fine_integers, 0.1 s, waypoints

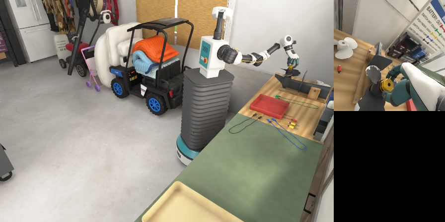R 649 -223 1045, 0 0 -100, 15 -99 0, 33, tips 15 24 124, 24 72 125, 6 72 124, -10 40 65, -22 39 58. Base. Camera -982 -1558 1784, 29 78 -55, 94 -34 0
64881,-22251,104544,31288,2312,53,3349,1489,2359,12367,2381,7187,12506,617,7230,12447,-1010,4037,6471,-2155,3918,5849,0,0,0

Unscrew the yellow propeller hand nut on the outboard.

64834,-22300,104647,31361,-1109,26,831,1768,4730,11723,2278,6031,12231,552,6175,12115,-1008,4024,6324,-2057,3915,5703,-38,-16,-3
